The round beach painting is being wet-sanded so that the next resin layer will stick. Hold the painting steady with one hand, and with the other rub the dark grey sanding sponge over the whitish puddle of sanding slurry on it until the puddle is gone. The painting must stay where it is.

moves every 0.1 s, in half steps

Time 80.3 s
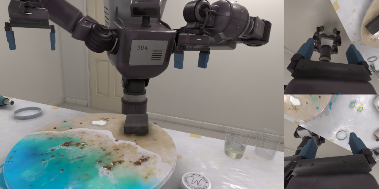C517 R421513398500600500409500458094e373454469 L545526421500600500409500458094e620493462

hold
R516504498500502500500
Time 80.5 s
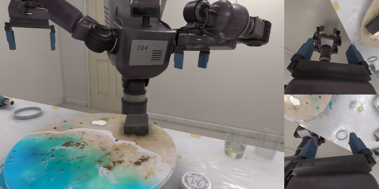C517 R421513398500600500409500459094e373454469 L545526421500600500409500458094e620493462

R542512495500506500500
R571520489500510500500
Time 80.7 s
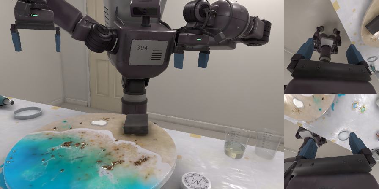C517 R427515398500600500408500461094e373456466 L545526421500600500409500458094e620493462

R591526486500514500500
R601530485500516500500
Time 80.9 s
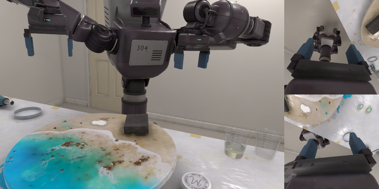C517 R437518396500600500406500466094e373460456 L545526421500600500409500458094e620493462

R603532487500516498500
R603534487500516498500
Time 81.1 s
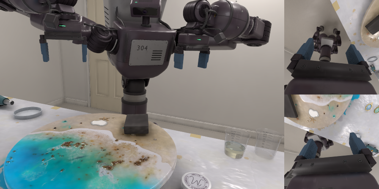C517 R448521395500600500404500472094e374470444 L545526421500600500409500458094e620493462

R603536487502516500500
R603538485502516500500e557612382
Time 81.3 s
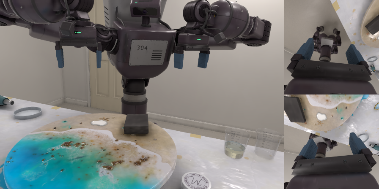C517 R459525393500600501402500478094e378483430 L545526421500600500409500458094e620493462

R603540485500516500500e570590398
R601542487498516500500
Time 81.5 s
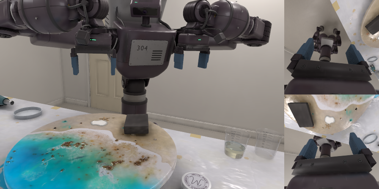C517 R470529391500600500401500484094e385493418 L545526421500600500409500458094e620493462

R599546489500516500500
R595552488500516498500
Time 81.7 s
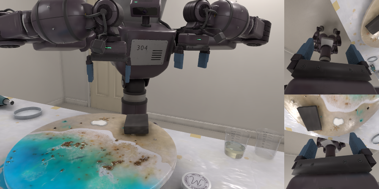C517 R481534390500600500401500490094e394501410 L545526421500600500409500458094e620493463

R591556486500514498500
R581556489500514500500
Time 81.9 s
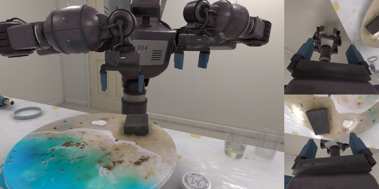C517 R490540389500600500400500495094e403508404 L545526421500600500409500458094e620493462

R565554492500512500500
R548548494500510498500
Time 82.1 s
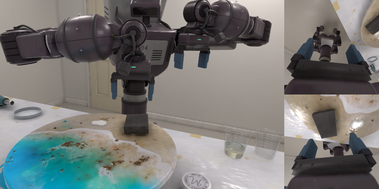C517 R497546388500600500400500500094e410513400 L545526421500600500409500458094e620493462

R532538496500508498500
R516524498
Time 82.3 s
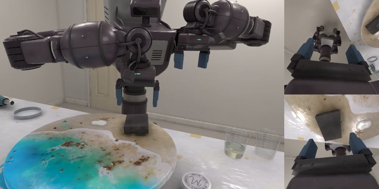C517 R500549387500600500400500503094e414516399 L545526421500600500409500458094e620493463

R506510499
hold
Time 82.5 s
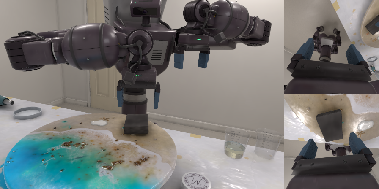C517 R500550387500600500400500503094e414516399 L545526421500600500409500458094e620493463

hold
R500504498
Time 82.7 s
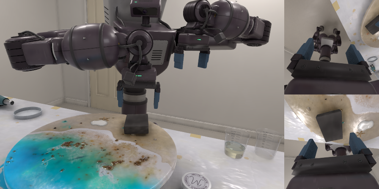C517 R500550387500600500400500502094e414516399 L545526421500600500409500458094e620493463

R499522494
R501544490498500500500
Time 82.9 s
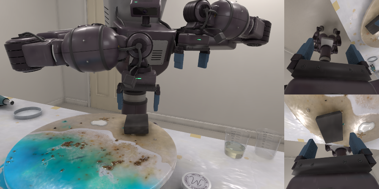C517 R500553387500600500400500502094e414517399 L545526421500600500409500458094e620493463

R501558490
R499558492500500500460
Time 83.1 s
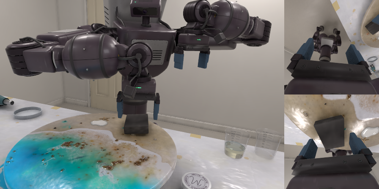C517 R500560385500600500400500503094e414520400 L545526421500600500409500458094e620493462

R499542496500500500460
R500526500500500500460
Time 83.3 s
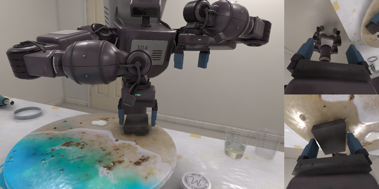C517 R500563385500600500400500503077e414523400 L545526421500600500409500458094e620493462

R500510500500500500461
hold
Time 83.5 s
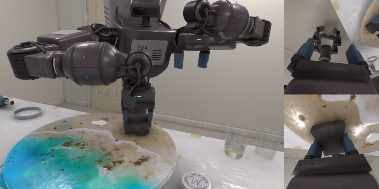C517 R500564385500600500400500502058e414523400 L545526421500600500409500458094e620493463

hold
R500502500
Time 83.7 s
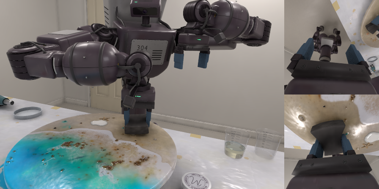C517 R500564385500600500400500503051e414523400 L545526421500600500409500458094e620493463

hold
hold
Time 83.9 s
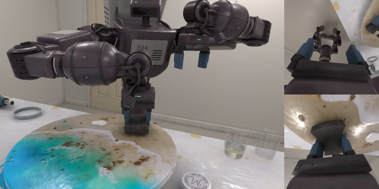C517 R500564385500600500400500503050e414523400 L545526421500600500409500458094e620493463

hold
hold
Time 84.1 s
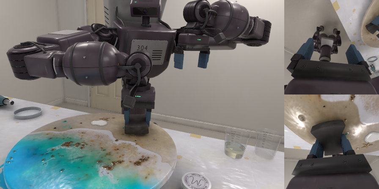C517 R500564385500600500400500503050e414523400 L545526421500600500409500458094e620493463

R500492500 L491504477496504502460
R496480501 L480510452495510505460
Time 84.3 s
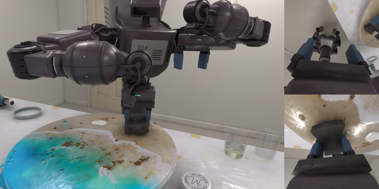C517 R500563385500600500400500503050e414523400 L544527418499600498408498460094e619493462

R490468501 L469518431491516507460
R482464502e482472502 L463520418489518509500
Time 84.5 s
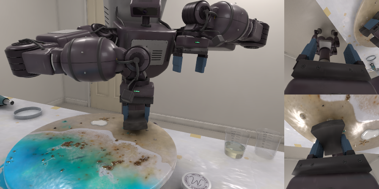C517 R499559386500600500400500503050e413521400 L541529410496600495406495466073e616495459

R472468506 L460524412487518510460
R463480507 L460528412487518510460
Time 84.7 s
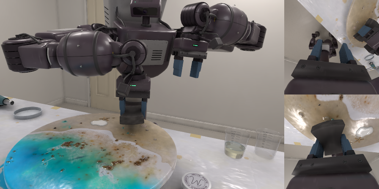C517 R495556386500600500400500503050e411518401 L536531401492599492404490473044e611498455

R457492508 L461534414487518510460
R457496508 L463538416487518510463
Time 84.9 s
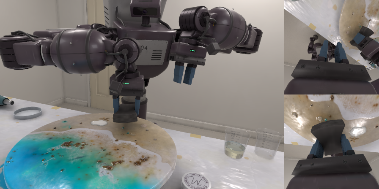C517 R492556387500600500400500502050e406516403 L533534394489599489403487478022e606501452

R457498510 L463544418487520510500
R457500508 L461548420485520510500
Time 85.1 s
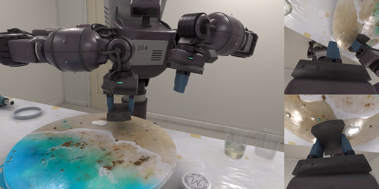C517 R486555388500600500400500503049e402515405 L528540383483597485403481488000e600504449

R457500508 L462556426485518510500
R457500508 L467562432487518510500e453534482
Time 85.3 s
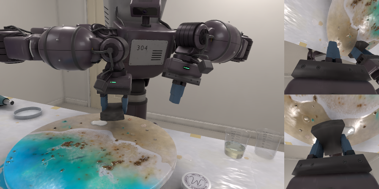C517 R481556389500600500400500503049e398513408 L524546375479596482403477495000e595508447

R457500510 L470572441489516507500
R457502508 L473574449489514507500
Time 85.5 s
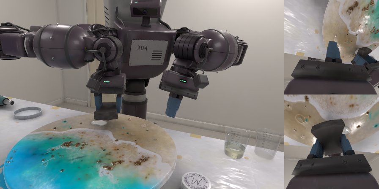C517 R477556390500600500400500502049e393510411 L521554369475595480403475502000e589512445

R463508507 L478570467
R471510506 L485558480
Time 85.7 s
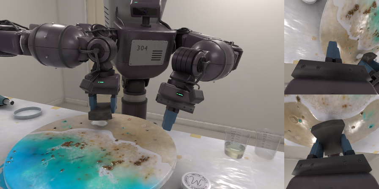C517 R473557390500600500400500503049e390508413 L519560366473594479404474504000e585517444

R482512504 L493542489
R490512501 L497528494
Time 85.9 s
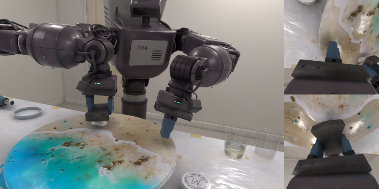C517 R471558391500600500400500503049e388507415 L519565365473594479404474504000e583519444

R496510501
L500504500
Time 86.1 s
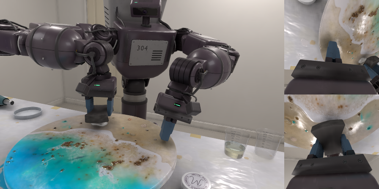C517 R471559391500600500400500503049e387508415 L519566365473594478404474504000e582520444

hold
hold
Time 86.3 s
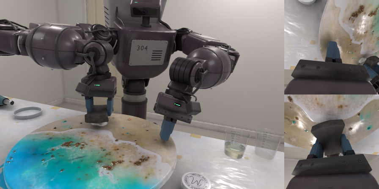C517 R471559391500600500400500503049e387508415 L519565365473594478404474504000e582520444

hold
L500506500
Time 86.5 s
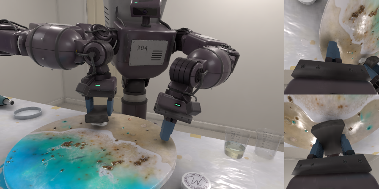C517 R471559391500600500400500503049e387508415 L519566365473594478404474504000e583520444

L500512500
L500514500
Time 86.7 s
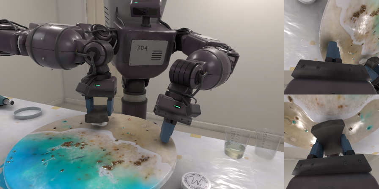C517 R471559391500600500400500503049e387508415 L519567365473594478404474504000e582521444

L500512500
L500512500
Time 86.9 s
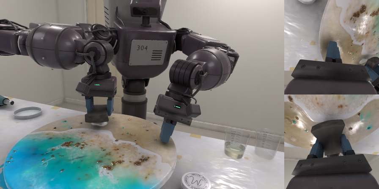C517 R471559391500600500400500503049e387508415 L519567365473594478404473504000e582521444

hold
hold
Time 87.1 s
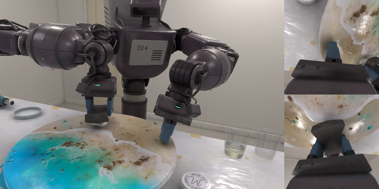C517 R471559391500600500400500503049e387508415 L519567365473594478404473504000e582521444

hold
R500500500 L500512500
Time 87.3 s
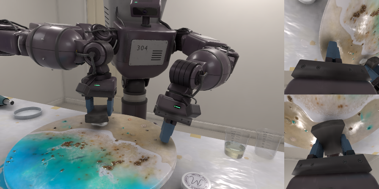C517 R471559391500600500400500503049e388508415 L519567365473594478404473504000e582521444

R500512498
R500526498
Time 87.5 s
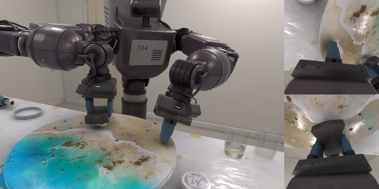C517 R471561391500600500400500503049e387508415 L519567365473594478404473504000e582521444

R500530498
R498524496 L500510500
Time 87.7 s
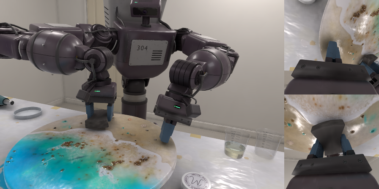C517 R471564391500600500400500503049e388510415 L519567365473594478404473504000e582521444

R484514488
R477510481 L500508500
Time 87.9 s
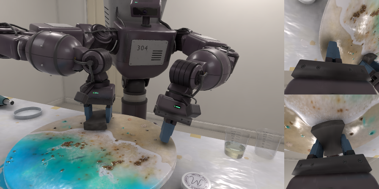C517 R469564389500600500400500503049e387510416 L519567365473594478404473504000e582521444

R503506475
R538506481 L500510500
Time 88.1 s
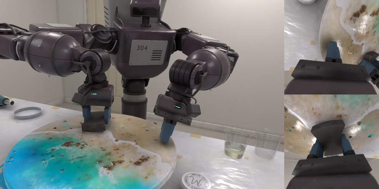C517 R471565387500600500400500503050e387510415 L519567365473594478404474504000e582521444

R557506501
R549506522 L500510500
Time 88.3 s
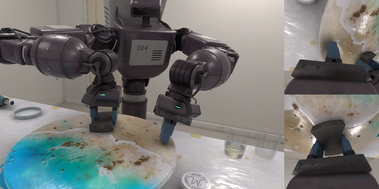C517 R476565388499600500400499503050e392514412 L519567365473594478404474504000e582521444

R521504538
R489506542
